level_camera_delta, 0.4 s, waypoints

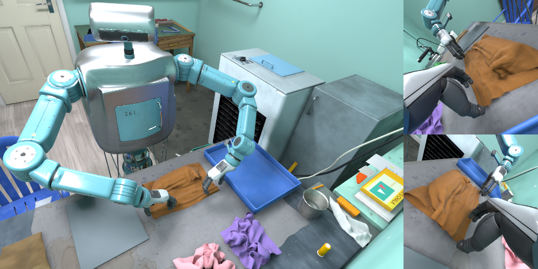R -89 778 483, 2 100 2, 88 -3 47, 62, tips 15 8 124, 21 85 125, 4 85 125. L 120 778 606, -3 100 -2, 80 4 60, 62, tips 15 -8 125, 21 -85 125, 4 -85 125. Base. Camera 814, 6 64 77, 100 -9 0

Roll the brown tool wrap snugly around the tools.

R501511498499500500501t500500500i500500500m500500500 L501510498500500500501t500500500m500500500
